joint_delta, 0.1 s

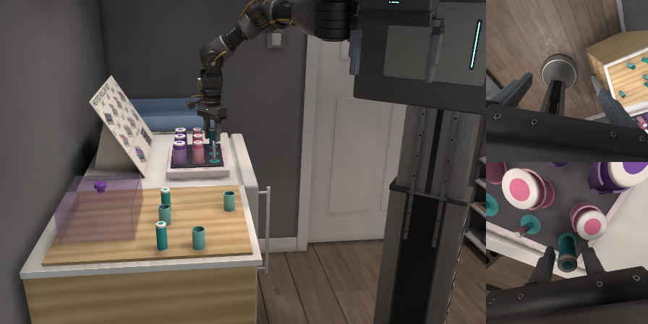R joints 88 127 -132 76 -48 11 55, -79 -755 83, 0 0 -100, -21 -98 0, 42. L joints 145 -5 -125 97 -42 50 -163, 457 -7 480, 0 0 -100, 0 -100 0, 110. Torso joints 892. Base. Camera 1235 196 622, -79 -49 -37, -53 85 0

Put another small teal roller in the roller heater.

R489503515507494501501500 B500500500
